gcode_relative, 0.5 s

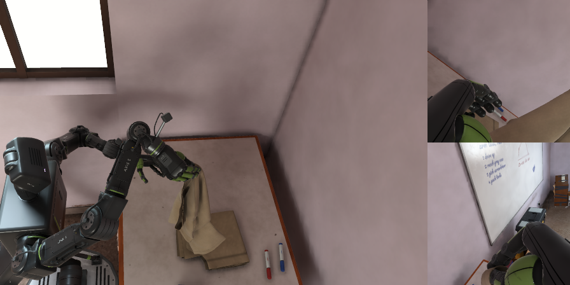R 581 -62 663, 75 11 -65, 22 -97 9, 0, tips 15 39 125, 22 50 126, 9 52 127, -12 47 122, -28 49 110. L 463 131 347, 40 -90 -17, -92 -40 1, 68, tips 15 -5 124, 21 -88 125, 4 -88 125, -13 -88 122, -27 -87 110. Base. Camera 399 -751 1673, 20 61 -77, 98 -16 13

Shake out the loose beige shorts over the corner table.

T2 G91 G1 X0.0 Y0.0 Z0.0 A0.0 B0.0 C0.0 S68.7
